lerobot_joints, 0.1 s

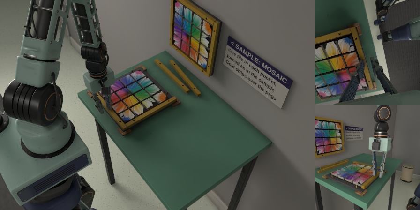R joints -35 39 0 137 -3 4 -52, 290 180 46, 1 0 -100, -100 0 -1, 24. Torso joints 438. Base. Camera -58 -628 1035, 39 53 -75, 80 -60 0
{"j1.pos": -34.7, "j2.pos": 38.8, "j3.pos": 0.1, "j4.pos": 136.6, "j5.pos": -3.1, "j6.pos": 4.3, "j7.pos": -51.8, "grip.pos": 17, "t1.pos": 438.1, "forward.pos": 0.0, "left.pos": 0.0, "turn_left.pos": 0.0}

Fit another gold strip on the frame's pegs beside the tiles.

{"j1.pos": -34.1, "j2.pos": 37.6, "j3.pos": 0.6, "j4.pos": 136.9, "j5.pos": -3.3, "j6.pos": 5.3, "j7.pos": -52.0, "grip.pos": 17, "t1.pos": 437.6, "forward.pos": -0.2, "left.pos": 0.0, "turn_left.pos": 0.0}
